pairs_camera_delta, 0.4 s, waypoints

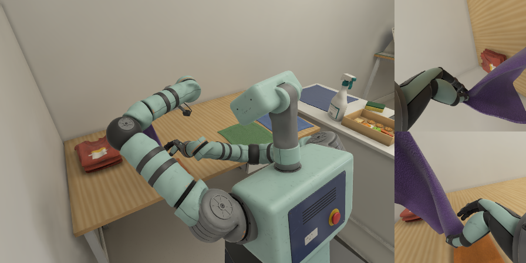R -138 94 972, -80 52 30, -3 -54 84, 47, tips 12 10 104, 18 69 105, 3 69 105. L -203 -77 868, -79 61 -2, 40 49 -77, 0, tips 13 -31 105, 17 -43 105, 4 -40 106. Base. Camera 1523, -4 -84 -55

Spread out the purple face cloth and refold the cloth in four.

R: position x=-1 y=+1 z=-2 grip=-14 thumb thumb_x=+0 thumb_y=+7 thumb_z=+0 index index_x=+0 index_y=-8 index_z=+0 middle middle_x=+0 middle_y=-7 middle_z=+0 | L: position x=+0 y=+0 z=+0 rotation rx=+0.0 ry=+0.0 rz=+0.1 thumb thumb_x=+4 thumb_y=-35 thumb_z=-20 index index_x=-2 index_y=+23 index_z=-13 middle middle_x=+1 middle_y=+12 middle_z=-8 | base forward=+0 left=+0 turn_left=+0.0
